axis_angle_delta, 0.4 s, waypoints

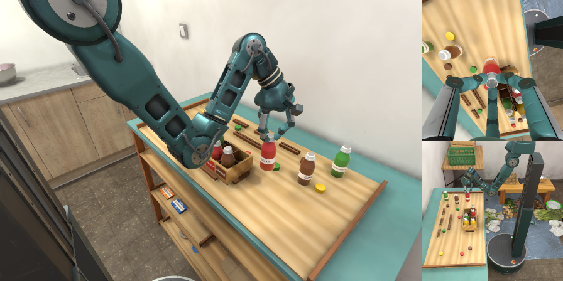R 466 -7 223, 0 -1 -100, -74 68 0, 19, tips 0 -19 152, 14 8 152, -15 9 152. Base. Camera 51 -372 577, 42 70 -57, 84 -54 -4

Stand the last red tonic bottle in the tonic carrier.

position: -1.1 14.3 0.2; rotation: 0.02 0.01 1.00 28.4; gripper: 0.4; thumb: 0.0 1.6 -0.8; index: -1.7 -1.3 -1.1; middle: 1.7 -1.2 -1.1
base: 0.0 0.0 0.0
